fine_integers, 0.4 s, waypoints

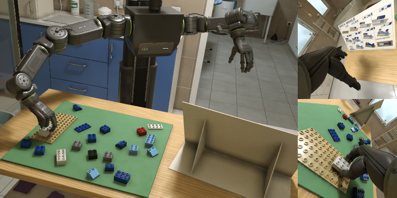R 449 -576 44, 0 0 -100, 58 81 0, 26, tips 13 19 104, 19 58 105, 5 57 105, -8 35 47, -18 36 42. L 541 190 303, 0 0 -100, -100 0 0, 81, tips 13 10 103, 18 -89 104, 3 -90 105, -11 -90 102, -24 -88 86. Base. Camera 1501 -614 742, -81 35 -47, 35 93 9
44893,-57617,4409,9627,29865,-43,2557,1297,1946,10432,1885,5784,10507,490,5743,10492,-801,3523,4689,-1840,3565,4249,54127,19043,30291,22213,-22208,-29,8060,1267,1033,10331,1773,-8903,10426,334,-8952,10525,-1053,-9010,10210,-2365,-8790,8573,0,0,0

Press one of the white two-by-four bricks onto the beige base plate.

44947,-57699,3603,9475,29913,-70,1098,1585,4917,9253,1765,4218,10015,435,4295,9907,-901,3623,4689,-1804,3520,4292,54122,19045,30287,22199,-22197,-11,8060,1267,1033,10331,1773,-8903,10426,334,-8952,10525,-1053,-9010,10210,-2365,-8790,8573,0,5,0
